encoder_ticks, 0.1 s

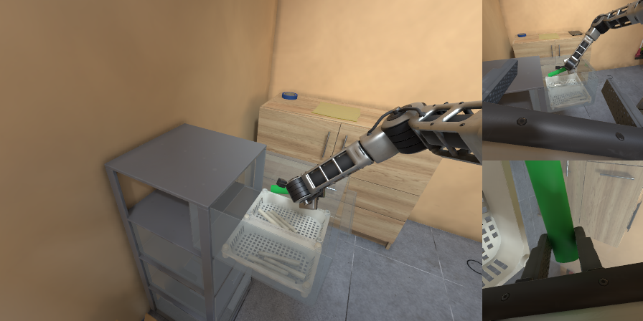R joints 41 66 -91 75 -150 79 32, 296 -631 104, -16 -81 -56, 24 -58 78, 31. L joints 52 25 -23 75 123 -89 103, 490 79 493, -21 -97 -7, -94 22 -25, 110. Torso joints 455. Camera 253 64 619, 37 -76 -52, -89 -46 4
2518,2803,1016,2903,340,2943,2413,31,2641,2329,1788,2901,3445,1032,3222,110,455

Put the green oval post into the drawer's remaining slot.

2506,2778,1013,2866,337,2925,2420,21,2641,2328,1788,2901,3445,1032,3222,110,455
